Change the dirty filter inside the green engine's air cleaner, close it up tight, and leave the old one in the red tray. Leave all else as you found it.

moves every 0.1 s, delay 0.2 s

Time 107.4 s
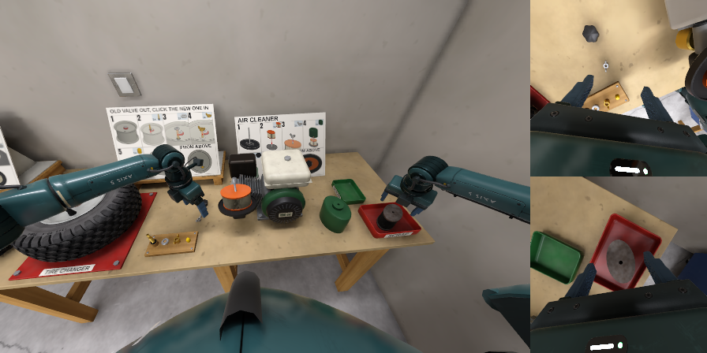C542 R613622350524594525572500431085e625551269 L437626346505600501584496446085e390557286 E495542

L492524509499490504500
L496512505
L498504501
L500500500501500500500
L500500500
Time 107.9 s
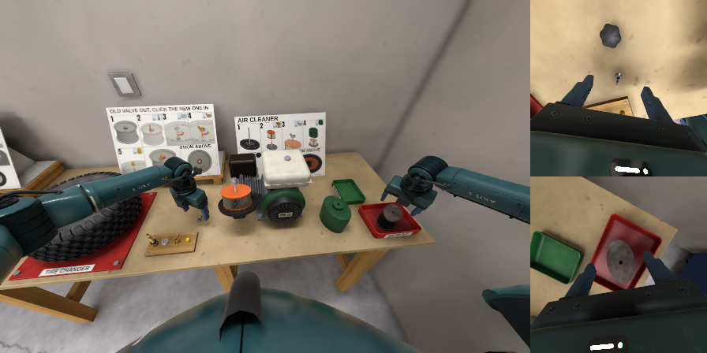C542 R613622350524594525572500431085e625551269 L434637349500600499591500459085e395561289 E495542

hold
hold
L500510501500501500460
L500521501500502500460
L500524500500502500462
L500519500
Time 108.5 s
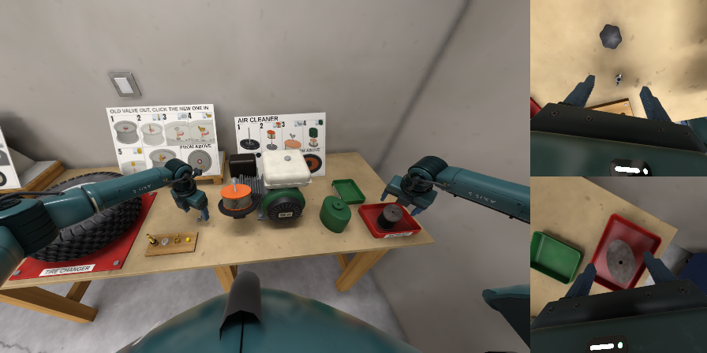C542 R613622350524594525572500431085e625551269 L434642350500600500591500458067e397563289 E495542

L500511500
hold
hold
hold
hold
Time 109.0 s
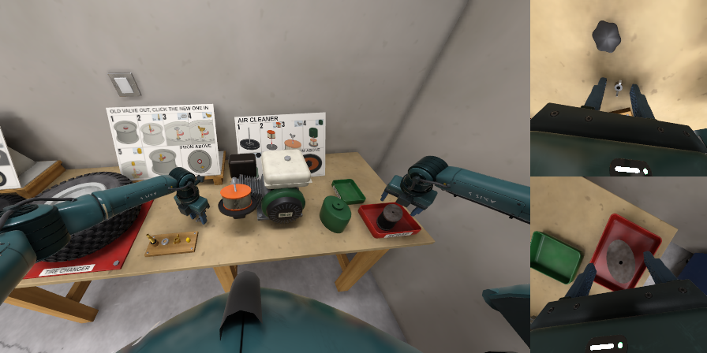C542 R613622350524594525572500431085e625551269 L434646350500600500590500457043e398566289 E495542

hold
L500500500500500500460
L500500500500500500460
L500500500500500500463
hold
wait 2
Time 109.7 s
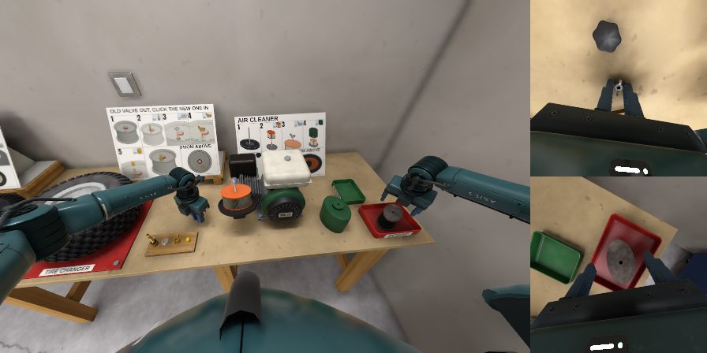C542 R613622350524594525572500431085e625551269 L434646350500600500590500457015e398566289 E495542

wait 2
L500486500
L501472500
L502460500500497500500
L505453499500492500500
L507449499499487499500e492476502
